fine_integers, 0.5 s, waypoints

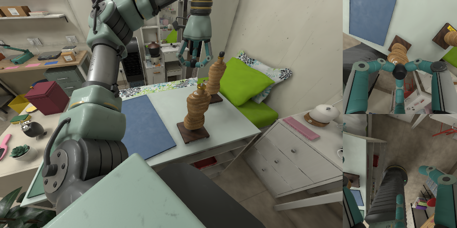R 571 -260 349, 0 0 -100, -70 -71 0, 131, tips 0 -112 126, 47 27 146, -47 27 146. L 461 295 363, 0 1 -100, 85 53 0, 23, tips 0 19 131, 17 -10 130, -16 -10 130. Base. Head 43 45. Camera 85 56 543, 51 48 -71, 68 -73 0
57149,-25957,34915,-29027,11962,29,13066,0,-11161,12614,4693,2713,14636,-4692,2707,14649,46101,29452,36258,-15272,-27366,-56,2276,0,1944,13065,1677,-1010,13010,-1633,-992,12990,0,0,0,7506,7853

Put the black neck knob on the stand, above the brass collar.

57174,-25905,34906,-29022,11960,36,13071,0,-11113,12643,4697,2724,14629,-4671,2692,14633,45768,23945,33858,-14440,-27838,95,845,0,296,11957,-554,296,11146,466,209,11390,-1,-1,-13,7503,7853
